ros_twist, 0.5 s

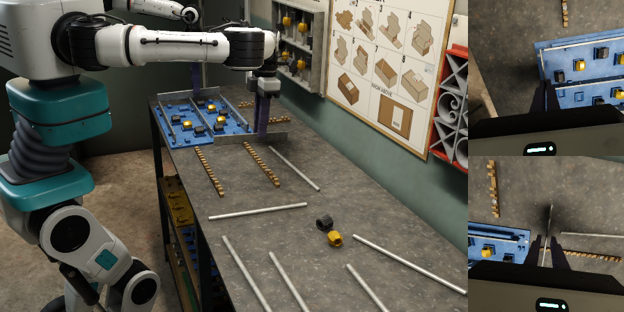R 496 -280 41, -8 4 -100, -42 -91 0, 24. L 569 115 63, 0 0 -100, -42 -91 0, 5. Base. Camera -365 -1151 552, 59 68 -43, 75 -67 -2

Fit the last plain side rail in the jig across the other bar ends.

right_twist: {linear: {x: -0.001, y: 0.001, z: -0.007}, angular: {x: 0.00, y: -0.01, z: 0.00}}
right_gripper: {position: 0.000}
left_twist: {linear: {x: 0.000, y: 0.000, z: 0.000}, angular: {x: 0.00, y: 0.00, z: 0.00}}
left_gripper: {position: 0.000}
cmd_vel: {linear: {x: 0.000, y: 0.000}, angular: {z: 0.000}}
